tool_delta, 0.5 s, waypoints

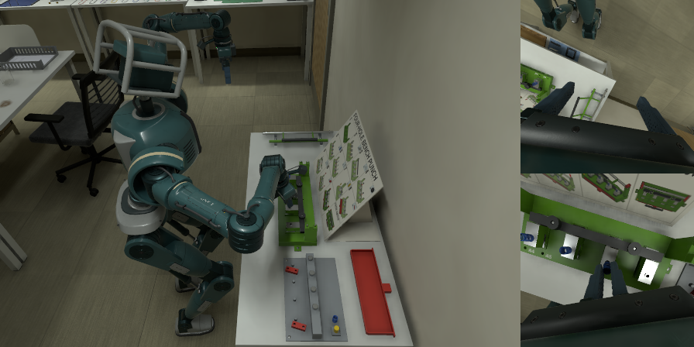R 61 919 860, 24 96 14, 48 0 -88, 14. L -162 650 1318, 0 100 0, -19 0 98, 110. Base. Camera 1007, -3 67 74, 100 4 0

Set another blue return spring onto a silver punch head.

R499500504500500500495 L500500500 B500500500
